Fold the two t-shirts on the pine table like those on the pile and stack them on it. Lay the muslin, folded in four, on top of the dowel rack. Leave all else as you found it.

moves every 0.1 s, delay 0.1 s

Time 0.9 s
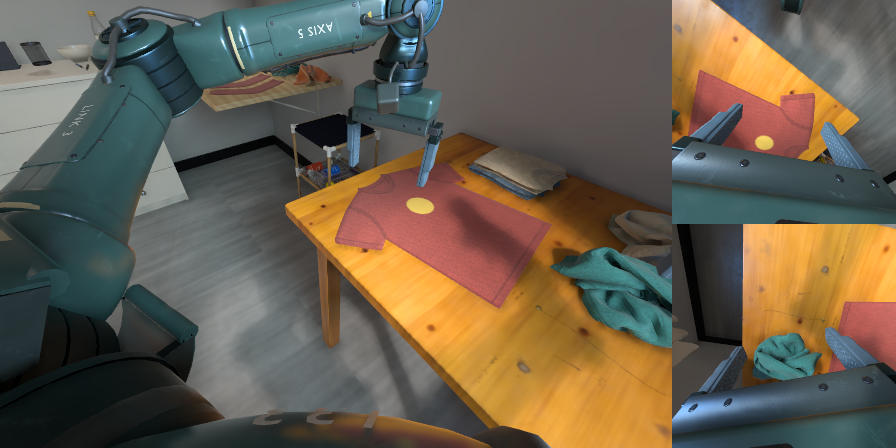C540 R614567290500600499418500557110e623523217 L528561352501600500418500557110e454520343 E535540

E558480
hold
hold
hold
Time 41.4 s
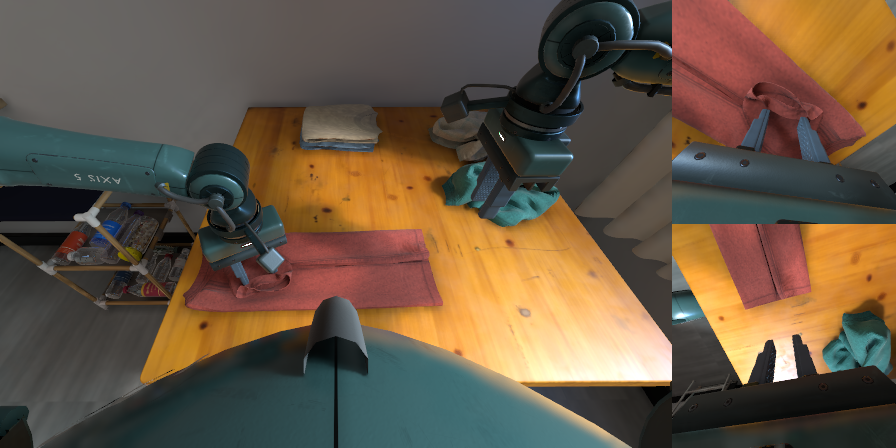C550 R552575323500600500500500600024e616518284 L465609314500600500411500454040e395532300 E500550

L507501486
L507501486
L507499486
L505493486
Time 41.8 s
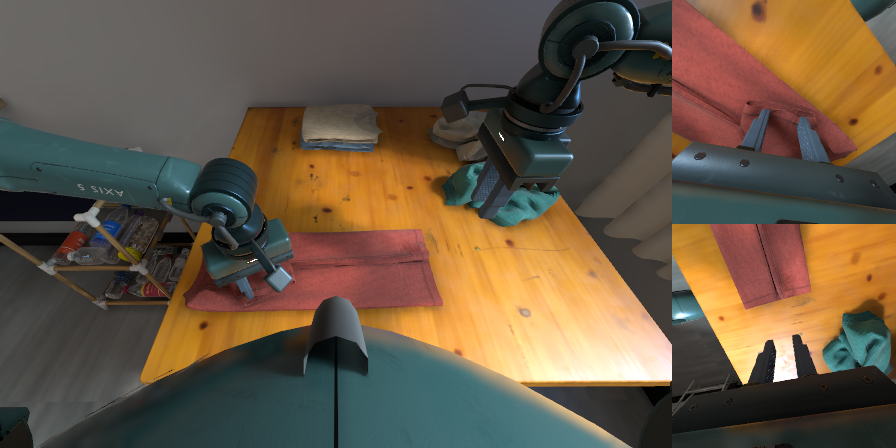C550 R552575323500600500500500600024e616518284 L468609308500600500411500454040e397532302 E500550

L503485487e502489500
L500479490
L496476493501499500500
L486475500500492500500
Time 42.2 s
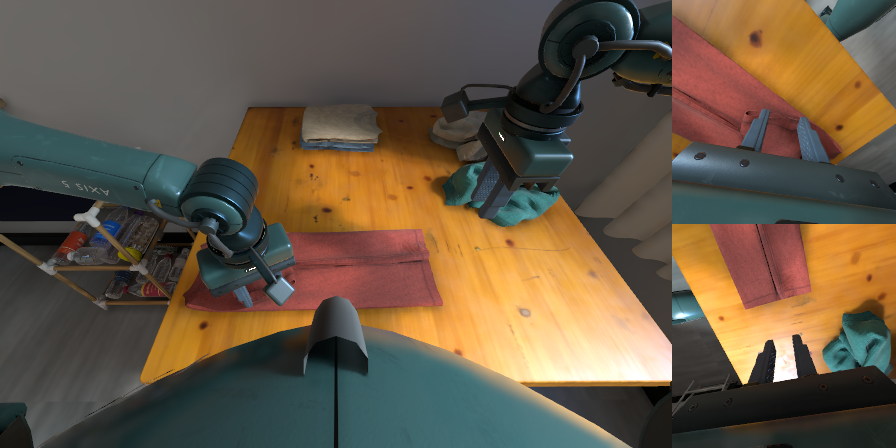C550 R552575323500600500500500600024e616518284 L470603303500600500411500454040e397529302 E500550

L477474508500485500500
L472473512500482500500
L469472513500481500500
L468472514500481500500
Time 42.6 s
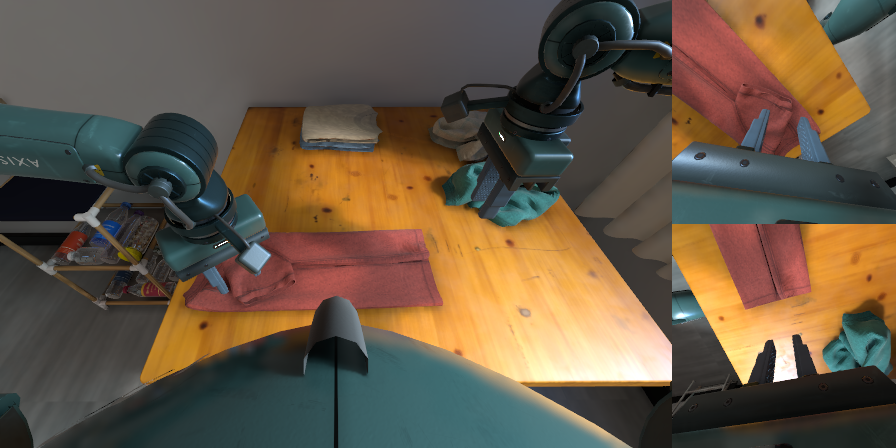C550 R552575323500600500500500600024e616518284 L461592305500600500421500439040e388524293 E500550

L468472514500480501500
L469472514500481501500e483492475
L471474512500482500500
L482484507500489500500
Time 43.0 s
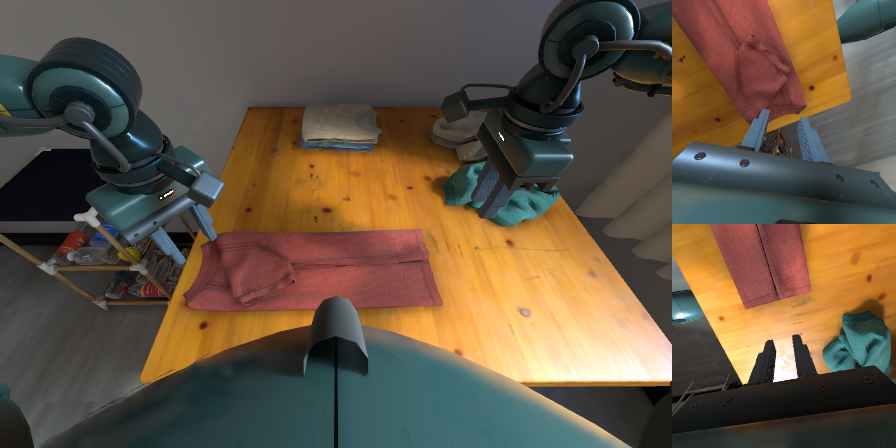C550 R552575323500600500500500600024e616518284 L447579311500600500442500419040e378521281 E500550

L493495503
hold
L500500500
R500500500500499500508 L502500500500499500494
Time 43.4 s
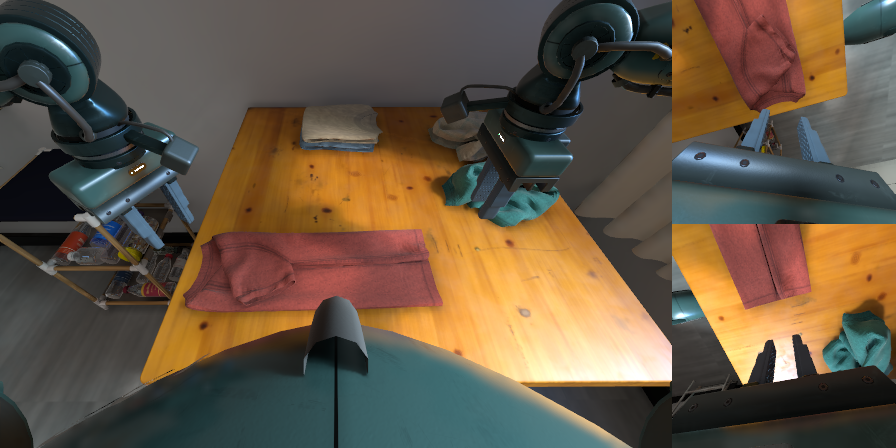C550 R552575323500600500500500600024e616518284 L442575313500600500450500413040e376521277 E500550

R499502498500494500500 L511501505500492500500
R498504495500489500500 L520502510500485500500
R497505493500486500500 L525502513500482500500
R497505493500486500500 L525502513500481500500
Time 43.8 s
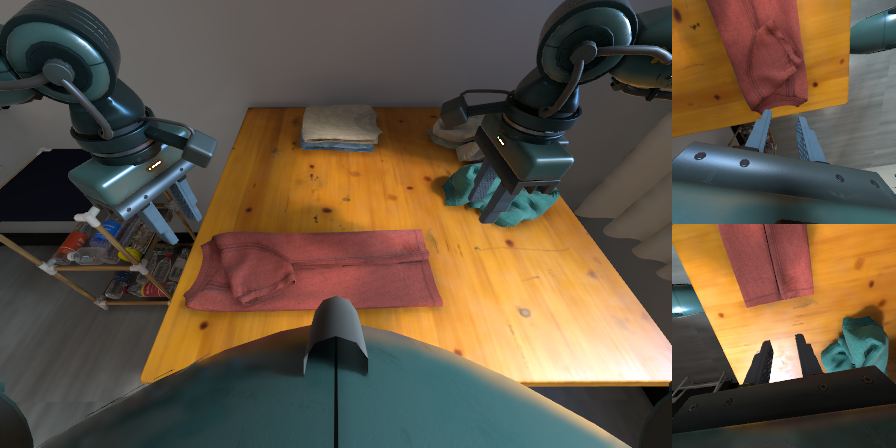C550 R552576322500600500491500600032e616518284 L447576315500600500461500408034e379520282 E500550

R496505493500486500500 L525502512500481500500
R496505493500486500500 L524503512500481500500e521491519
R496504493500486500500 L525503512500481500497
R497504493500486500500 L524502512501482500500
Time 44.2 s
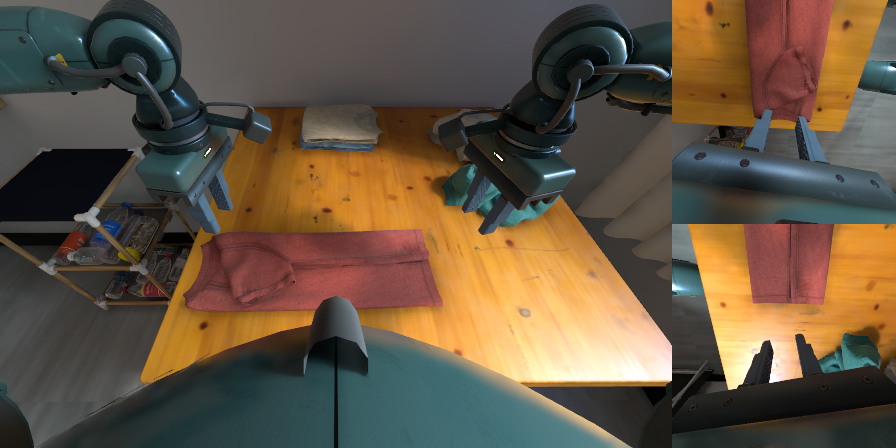C550 R550578319500600500470500595032e617520284 L458577321500600500488500401034e389516291 E500550

R497505493500486500500 L525502512501482499500
R497505493500486500500 L524502512500481499500
R496505493500486500500 L525502512500481500500
R496505493500486500500e500498500 L525502512501481500500
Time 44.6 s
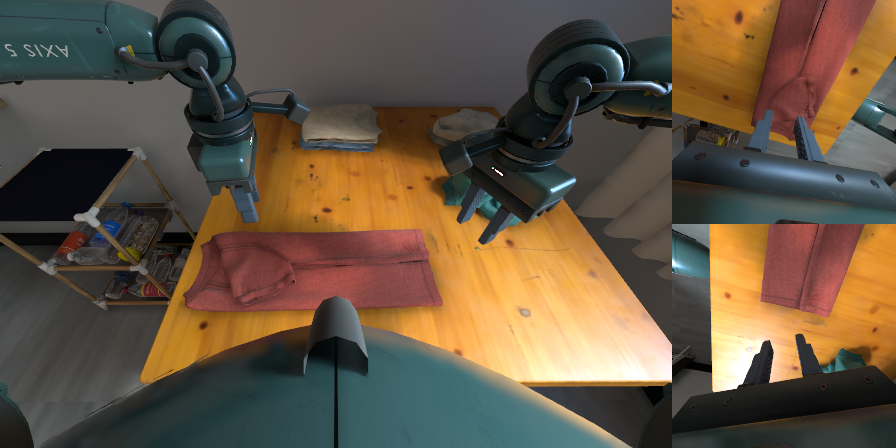C550 R549580316500600500451500587032e617521284 L468577326500600500516500401031e398514299 E500550

R497505493500486500500 L525502512501481500500
R497504493500486500500 L524502512500481500500
R496504493500486500500 L524503512500482500500
R496505493500486500500 L524503512500482500500
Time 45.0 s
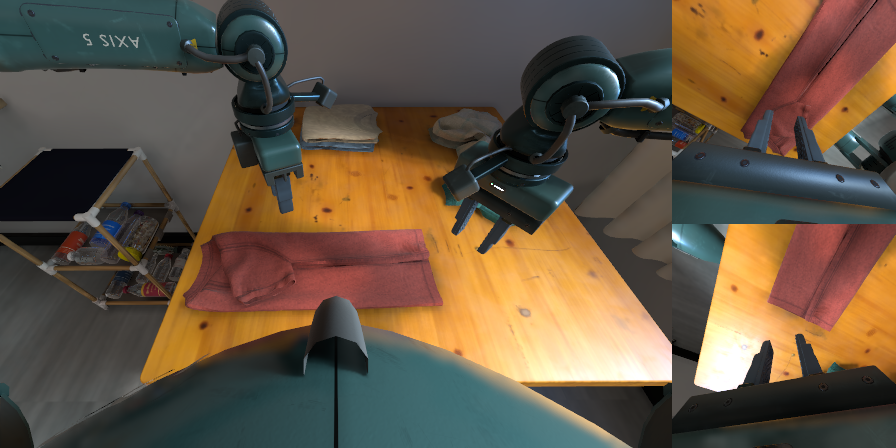C550 R547582313500600500433500575032e617521284 L479578331500600500544500410031e409513305 E500550

R497505494500486500500 L524503511500481499500
R497505494500486500500 L524504510500481499500
R496505494500486500500 L525505509501482500500e526498507
R496507495500487500500 L526506508501482500500e528497506
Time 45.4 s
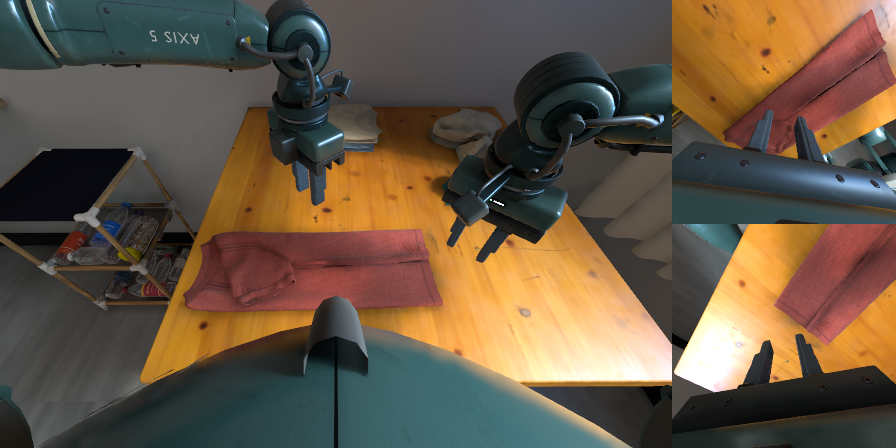C550 R546584310500600500419500559032e616522285 L489580336500600500567499426031e420514309 E500550

R495510495500487500500 L532509506500482500500
R494512495500487500500 L537514504500482500500
R494513495500487500500 L541518502500482500500
R494514496500487500500 L541519500500482500500
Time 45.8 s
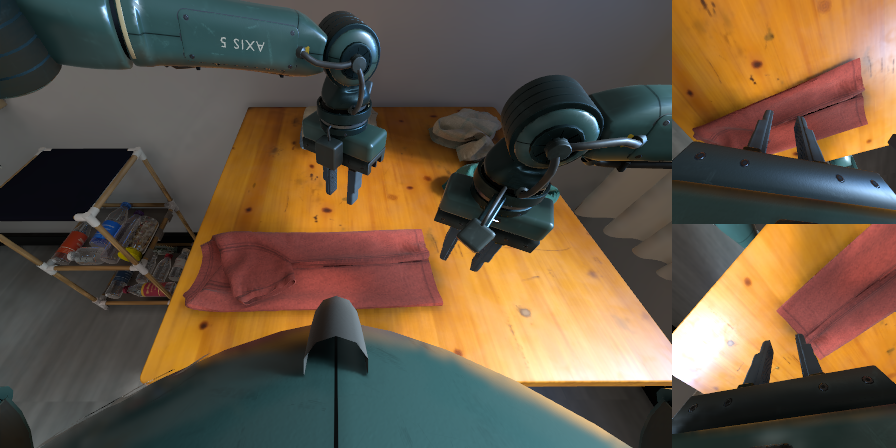C550 R544588308500600500409500541032e615524287 L503584339500600500585500447031e434514312 E500550

R494514497500486500500 L540519498500482500500
R494514497500486500500 L540519498500482500500
R494514497500487500500e494503507 L540519499501482500500
R494514497500487500500e494502507 L539519499501482500500
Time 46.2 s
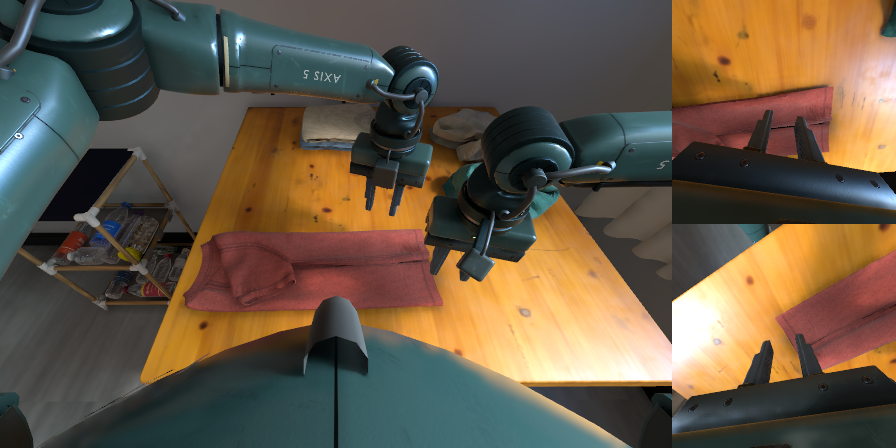C550 R541594306500600500402500522032e613526290 L521592339500600499596500472031e452520313 E500550

R494513498500488500500 L534518498500484500500
R496514498500491500500 L526517499500488500500
R498518499500495500500 L516520500501493499500
R499522499 L507522500
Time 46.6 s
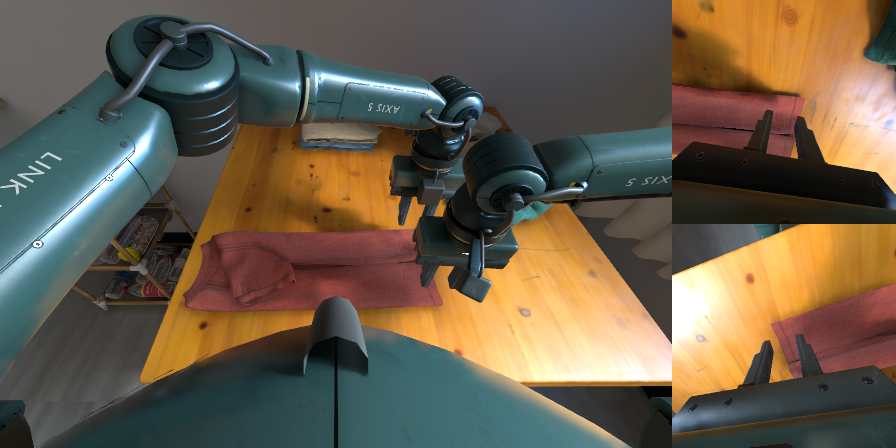C550 R539600305500600500400500505032e611528293 L535600338499600500600501495031e468527311 E500550

R499515500 L502515500500500500500
hold
hold
hold
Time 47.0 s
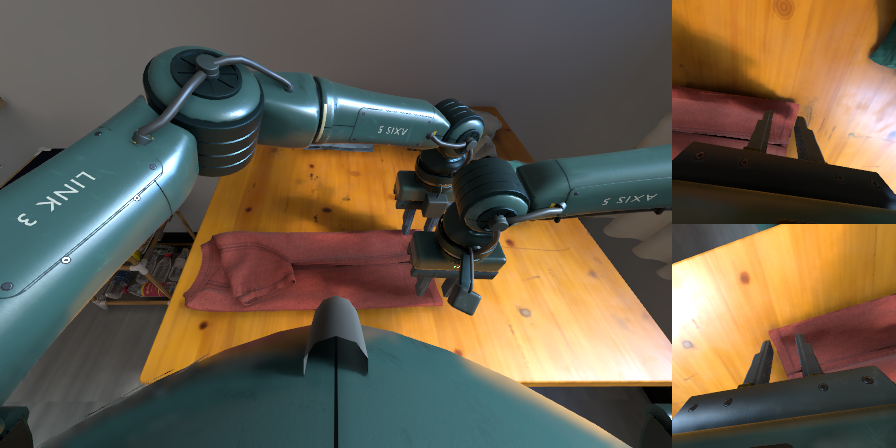C550 R538606305500600500400500503032e610531294 L537606338500600500600500497031e471531310 E500550

R501505500 L502506502
R502511499 L504511503
R501512499 L504512502
R500510500 L503509501
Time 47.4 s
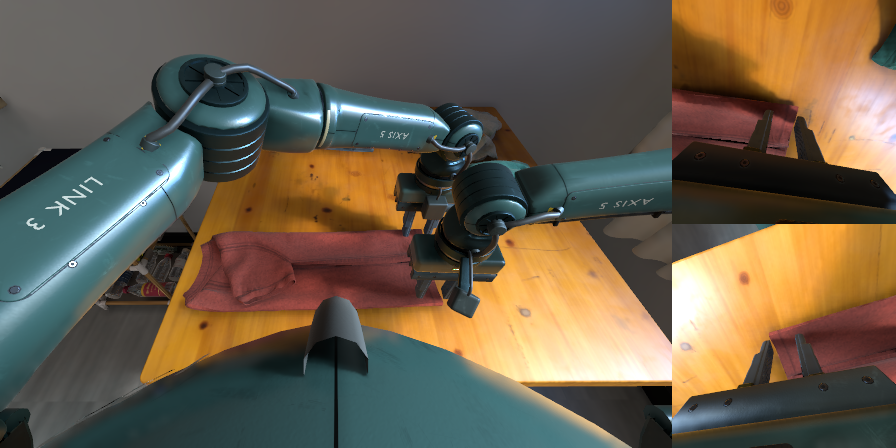C550 R539609305500600500400500503032e610532294 L538609339500600500600500497031e472533310 E500550

R500508500 L501508501
R501507500 L501507501
R500504500 L500505500
L500503500
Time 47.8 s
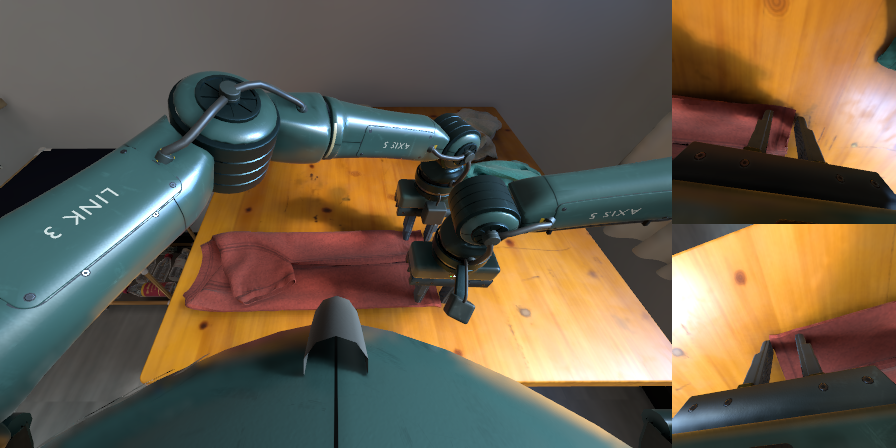C550 R539612305500600500400500503032e610534294 L539612340500600500600500497031e474536309 E500550

hold
hold
R499502500500500500494 L499503500500500499494
L498503500
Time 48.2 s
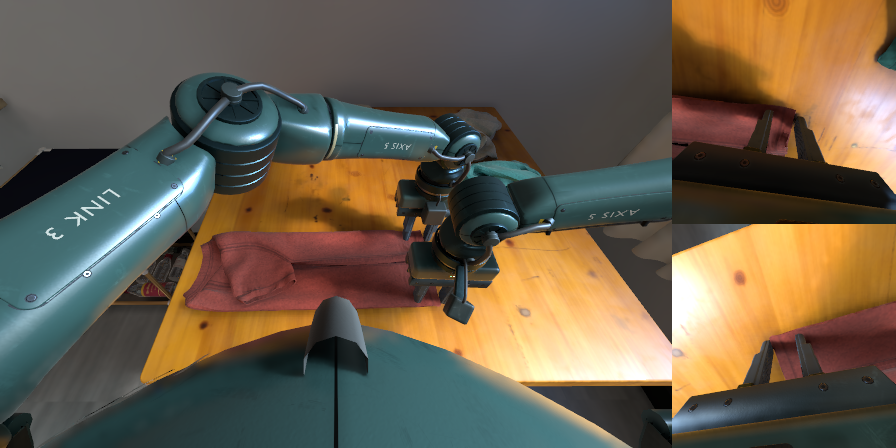C550 R539612305500600500400500503031e610534295 L539612340500600500600500497030e474536309 E500550

R498502500500500500494 L499503500500500500494
R498502500 L498503500
R498502500499500500494 L498503500500500499494
R497502500 L498503500
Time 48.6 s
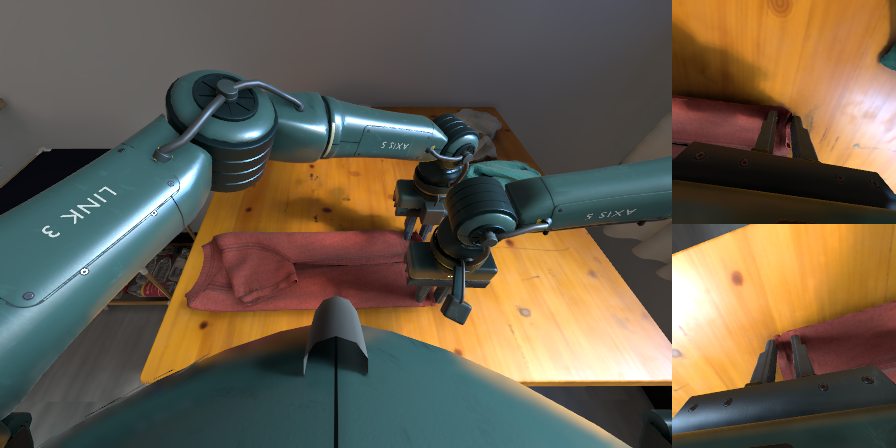C550 R538612305500600500400500503017e609535295 L538612340499600501600501497016e473535309 E500550

R497502500500500500494 L499503500499500500495
R497502500 L498503500
R498502499500500500497 L498503499500500500497
R498502499
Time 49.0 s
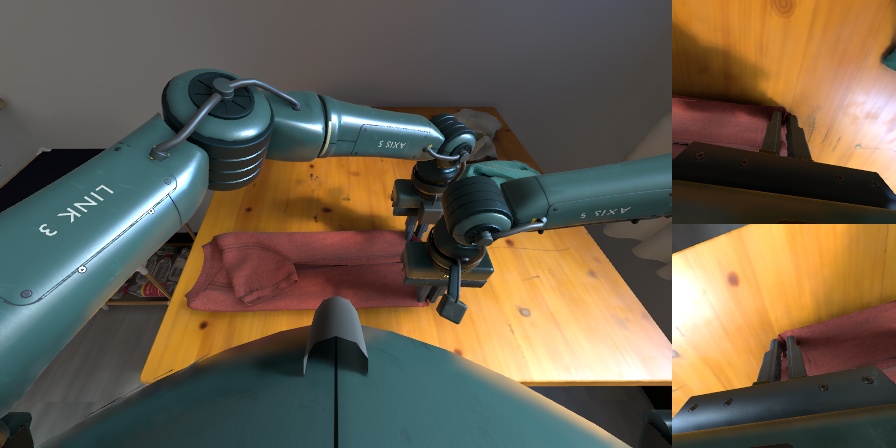C550 R537612305500600500400500503005e608535296 L537612340499600500600501497006e472535310 E500550

R497502500499500500497 L498503500500500499497
L497503500
hold
R499503499
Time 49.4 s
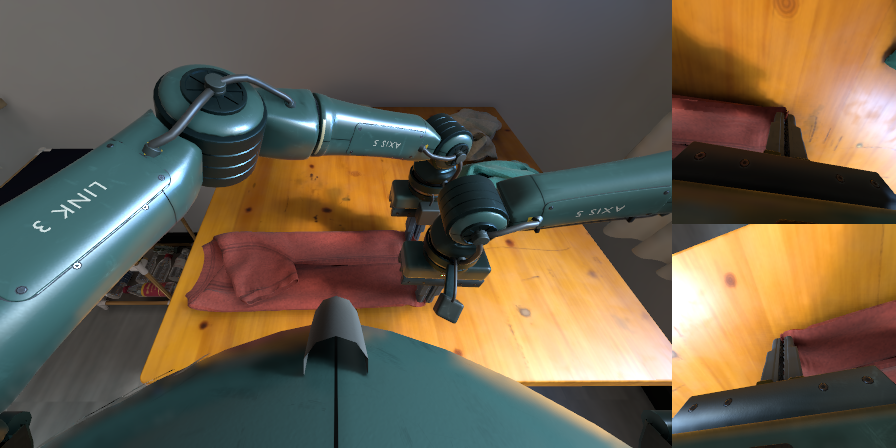C550 R536612305500600500400500504003e607535297 L536612339501600500600499497003e470535310 E500550

hold
R499502499500499501504 L498503500500500501504
hold
hold
L499503501
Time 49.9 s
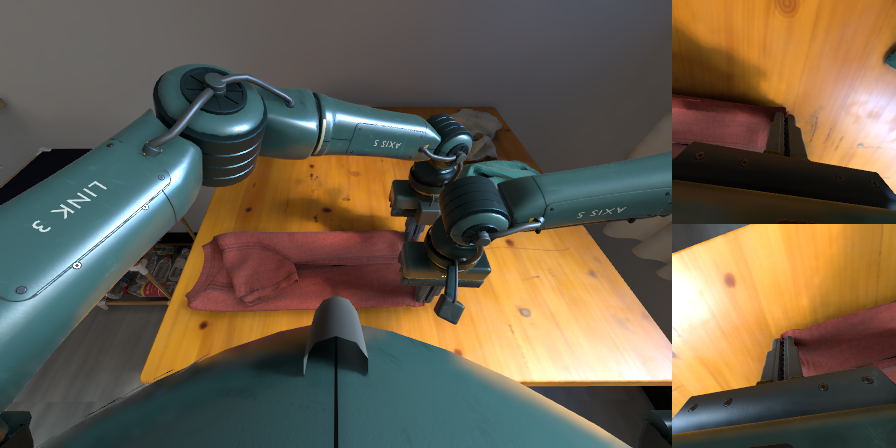C550 R536612305500600501400500503003e607535297 L536612339500600500600500497003e470535310 E500550

R499496499499500499500 L498497500500500499500
R496483499499500498500 L494483500500500498500
R492472499500500497500e490481507 L491471500500500497500
R491467499500500496500 L491466499500500496500
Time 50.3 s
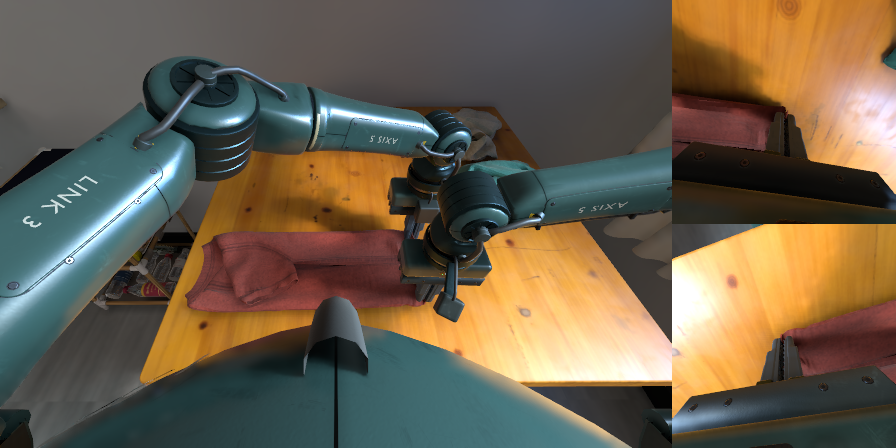C550 R535609305501600500400501503003e606533297 L535609339501600500600499497003e468532311 E500550

R489468499500500496500 L490468499500500496500
R484471499500500496500 L484471500500500497500
R480474499500500496500 L479474500499500497500
R478475499500500497500 L478475499499500496500
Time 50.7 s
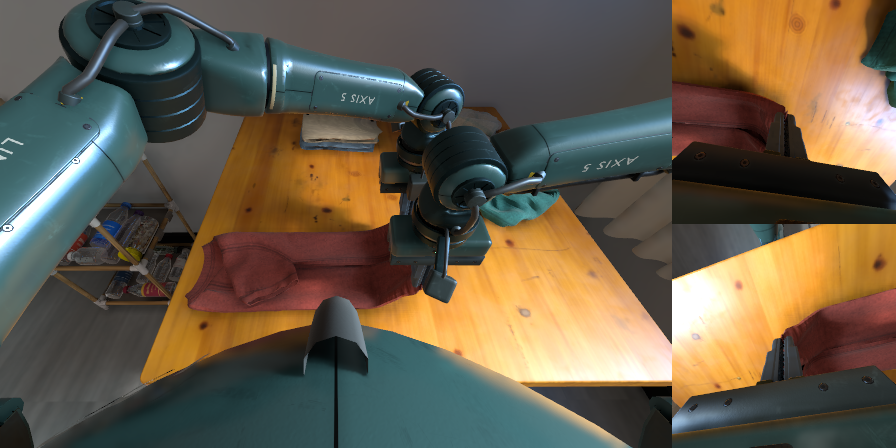C550 R530595304507600500400507503003e600525301 L530595339506600501600494497003e458523313 E500550

R476476499500500497500 L477476499500500497500
R474479499500500497500 L475479499500500497500
R472483499499500497500e466485511 L472483500500500497500
R471484499499500497500 L471484500500500497500
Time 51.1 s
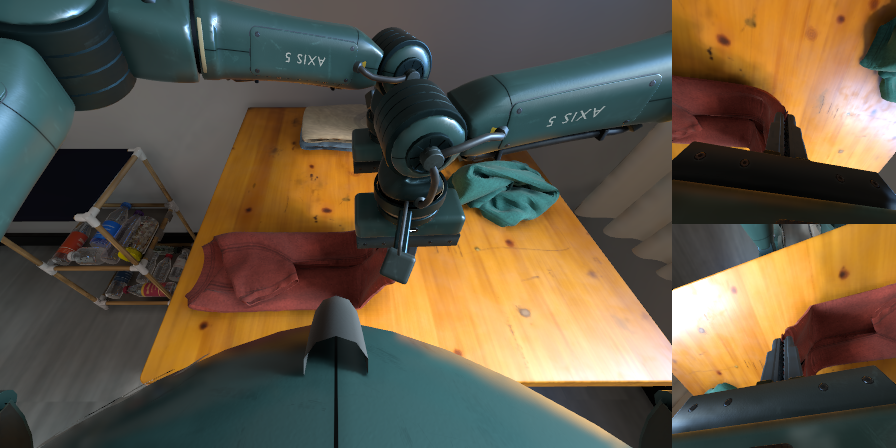C550 R520585304512599500401512503003e587518307 L520585339512599500599488497003e444516313 E500550

R470485499500500497500 L470485499500500497500
R470487499500500497500 L469487499500500497500
R469490499500500497500 L468490500499500497500
R468492499500500497500 L468492500499500497500e467495490
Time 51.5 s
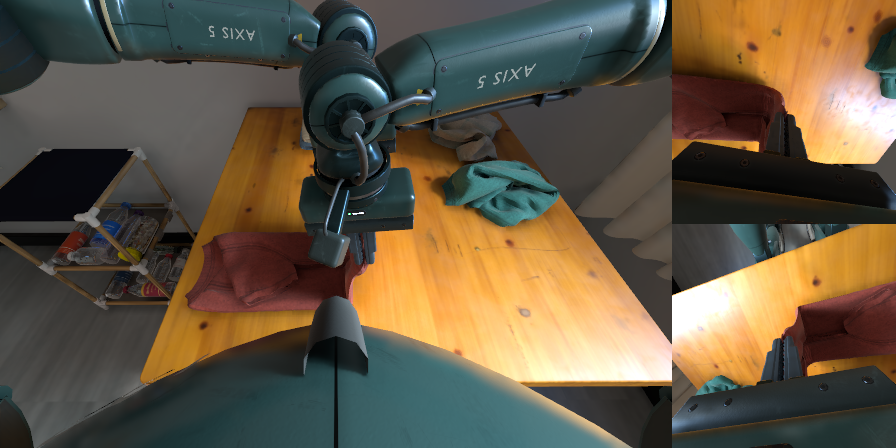C550 R507579304516599500401516503003e572513311 L507579338516599501599484497003e428513311 E500550

R467494499500500498500 L468493499500500497500e467496489
R467494499500500498500 L467494499
R473495500500500498500 L474496500500500498500
R486498500 L487498500
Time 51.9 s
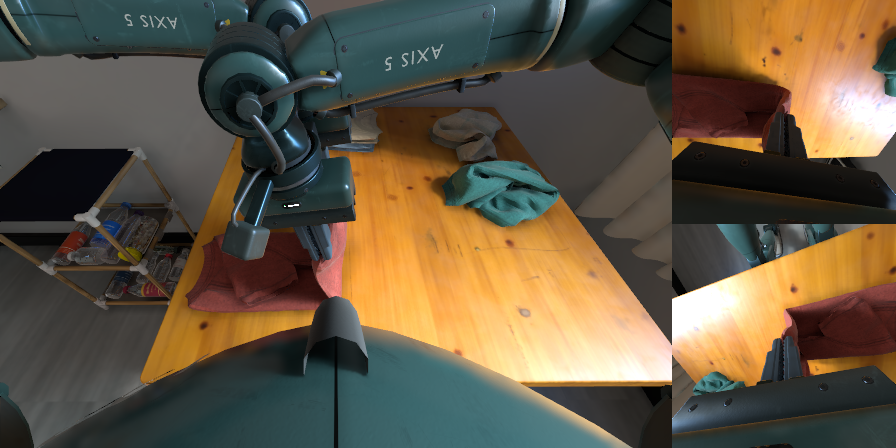C550 R493576304521598500402521503003e555511312 L493575338520598500598480497003e414512306 E500550

hold
L501500500
hold
hold
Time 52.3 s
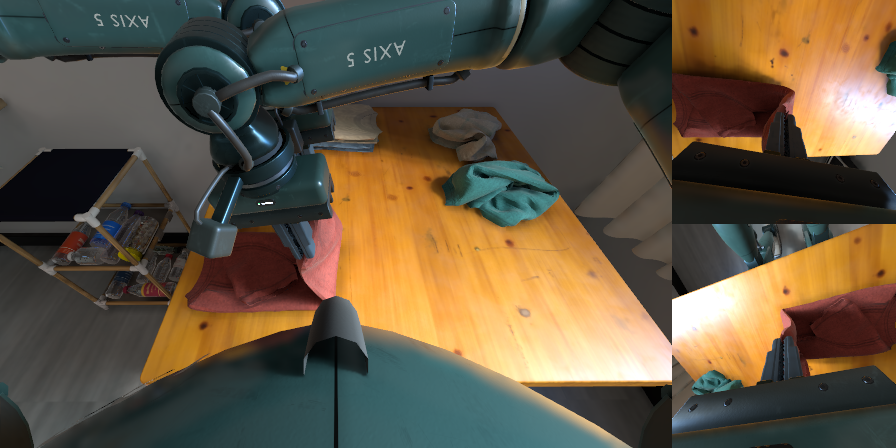C550 R489575304521598500402521503003e551511312 L489575338521598500598479497003e410512305 E500550

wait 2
R501500500
R503500500 L503500501 B500502500
R505500501 L505500501 B499505500
R506500502 L506500501 B499507500
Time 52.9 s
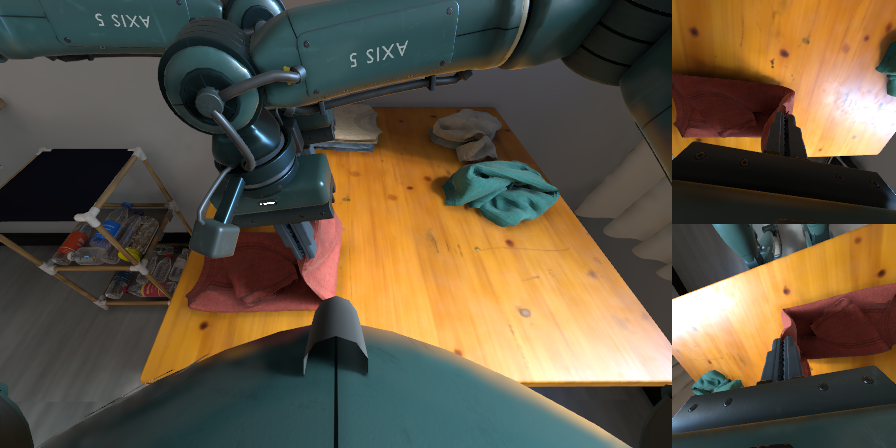C550 R490575304521598500402521503003e552511312 L490575338521598500598479497003e410512305 E500550

R505500501 L505500501 B499506500
B499504500
hold
L501500500
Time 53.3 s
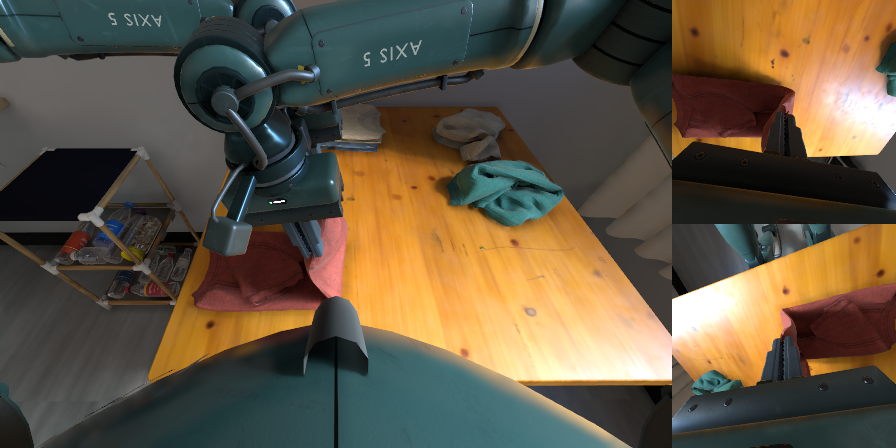C550 R492575304521598500402521503003e554511312 L492575338521598500598479497003e412512306 E500550

R501500500
hold
R500500500
hold
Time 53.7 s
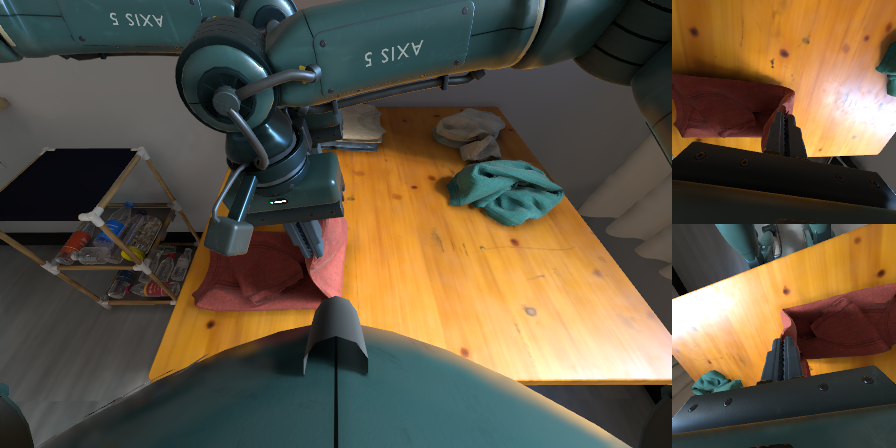C550 R492575304521598500402521503003e554511312 L492575338521598500598479497003e413512306 E500550

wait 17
R501500501 L501500501
R502500503 L502500503 B498502500
R504500505 L504500504 B495504500
R505500506 L505500506 B493506500
R507500507 L507500508 B492507500
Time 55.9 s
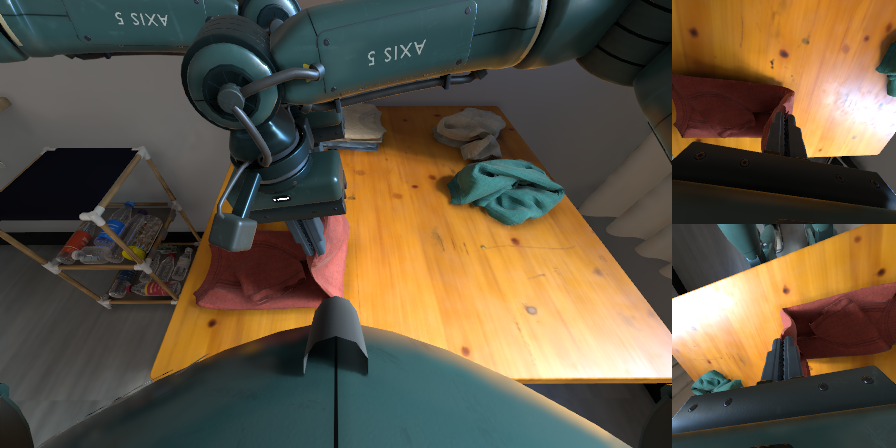C550 R493575305521598500402521503003e555511312 L493575339521598500598479497003e414513307 E500550

R509500509 L509500510 B491508500
R509500511 L509500510 B490509500
R509500511 L510500510 B489510500
R509500511 L510500511 B489510500
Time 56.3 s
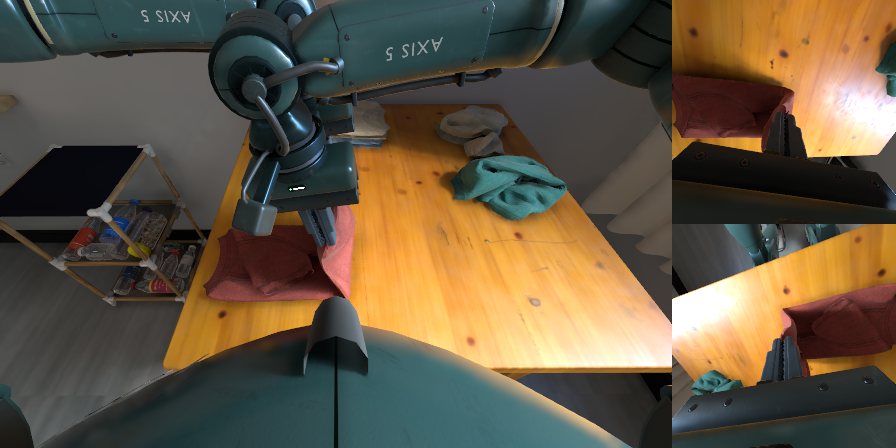C550 R496575309521598500402521503003e559512312 L496575343521598500598479497003e418513309 E500550

R510500511 L510500511 B489510500
R509500510 L508500510 B490509501
R507500508 L507500508 B491507501
R506500507 L506499507 B493506500
